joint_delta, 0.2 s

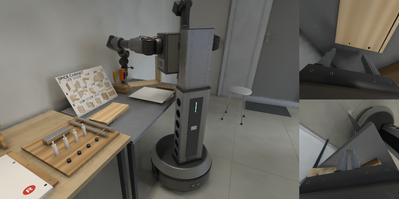R joints 92 34 -115 120 -52 -3 68, 412 -153 807, -8 28 -96, -97 -24 1, 12. L joints 96 38 -125 81 -59 9 -136, 572 374 785, 0 -1 -100, -100 1 0, 80. Torso joints 685. Base. Camera -1044 593 1279, 88 -26 -40, -29 -96 -3

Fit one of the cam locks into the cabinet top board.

R483583528446535560562488 L500501500500501500498500 B500500500
